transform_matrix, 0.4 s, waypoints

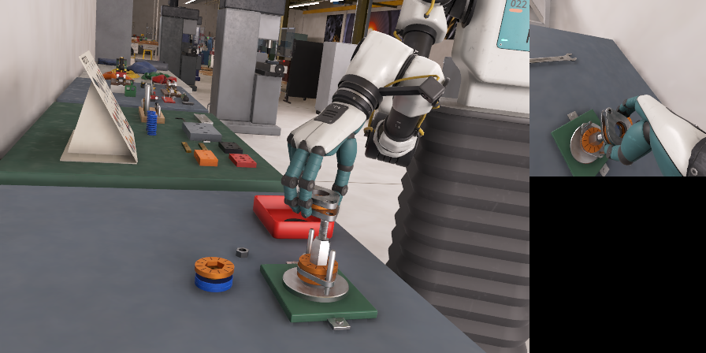R 513 -327 138, -1 0 -100, 80 -60 0, 51, tips 15 14 124, 24 80 125, 6 80 125, -10 42 56, -22 41 51. Base. Camera 1173 -292 333, -95 -17 -25, -20 97 11
matrix: 0.604 0.797 -0.006 0.513 0.797 -0.604 -0.003 -0.327 -0.006 -0.003 -1.000 0.138; gripper: 0.051; thumb: 0.015 0.014 0.124; index: 0.024 0.080 0.125; middle: 0.006 0.080 0.125; ring: -0.010 0.042 0.056; little: -0.022 0.041 0.051
base: 0.000 0.000 0.000

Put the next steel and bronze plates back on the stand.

matrix: 0.604 0.797 -0.017 0.510 0.797 -0.604 -0.001 -0.316 -0.010 -0.013 -1.000 0.107; gripper: 0.036; thumb: 0.016 0.043 0.118; index: 0.023 0.066 0.123; middle: 0.005 0.064 0.121; ring: -0.011 0.042 0.056; little: -0.021 0.041 0.051
